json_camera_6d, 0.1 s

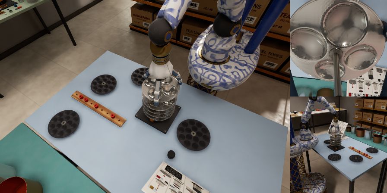R 69 -38 649, 9 62 78, 69 52 -50, 142, tips 0 -91 142, 73 41 144, -72 40 144. Base. Camera 1515, -3 -58 -82
{"arm": {"position": [0.069, -0.038, 0.649], "rotation": [0.714, -0.589, 0.378, 0.693, 0.523, -0.495], "gripper": 0.142, "thumb": [0.000, -0.091, 0.142], "index": [0.073, 0.041, 0.144], "middle": [-0.072, 0.040, 0.144]}, "base": [0.000, 0.000, 0.000]}

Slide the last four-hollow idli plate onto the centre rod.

{"arm": {"position": [0.071, -0.036, 0.648], "rotation": [0.714, -0.590, 0.378, 0.694, 0.522, -0.496], "gripper": 0.142, "thumb": [0.000, -0.090, 0.142], "index": [0.079, 0.045, 0.141], "middle": [-0.080, 0.044, 0.140]}, "base": [0.000, 0.000, 0.000]}
